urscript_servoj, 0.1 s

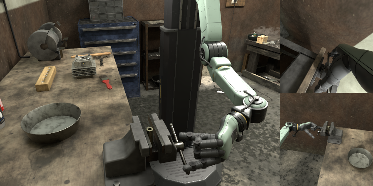R joints 4 22 60 -81 -64 12, 651 -285 30, -29 -92 -25, 95 -30 1, 85, tips 20 -13 148, 16 130 146, 8 52 90, -13 49 80. Torso joints 733. Camera 1102 -505 472, -87 17 -46, 20 98 -2
servoj([0.0783, 0.3872, 1.0542, -1.4160, -1.1205, 0.2103])
rq_move(68)
set_thumb([0.020, -0.013, 0.148])
set_index([0.016, 0.130, 0.146])
set_middle([0.008, 0.052, 0.090])
set_ring([-0.013, 0.049, 0.080])
set_torso([0.733])

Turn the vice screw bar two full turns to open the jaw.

servoj([0.0848, 0.2654, 1.1280, -1.4289, -1.0943, 0.2543])
rq_move(62)
set_thumb([0.019, -0.013, 0.148])
set_index([0.021, 0.135, 0.145])
